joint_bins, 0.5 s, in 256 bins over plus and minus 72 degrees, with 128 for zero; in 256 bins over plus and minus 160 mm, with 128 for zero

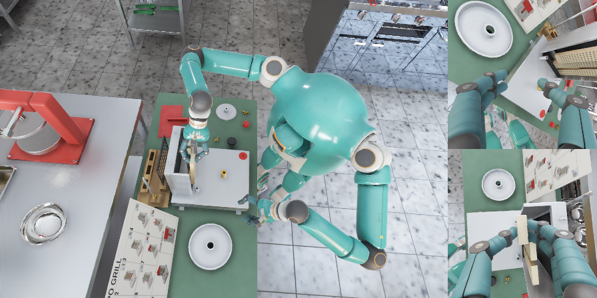R joints 80 71 -46 118 84 -81 108, 487 -167 334, 37 25 -89, 72 -68 11, 9, tips 0 -14 145, 12 13 146, -12 13 146. L joints 47 55 -32 129 -115 71 -20, 429 88 222, 34 -54 -77, -8 -83 55, 50, tips 0 34 146, 12 -33 147, -12 -33 147. Torso joints 468. Base. Camera 690 204 1174, -33 -35 -88, -78 62 5

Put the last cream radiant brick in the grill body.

122 128 126 124 123 134 122 0 128 128 128 128 128 128 128 128 128 128 128 128 128 128 128 128 101 128 128 128 128 128 128 128 128 128 128 128 128 128
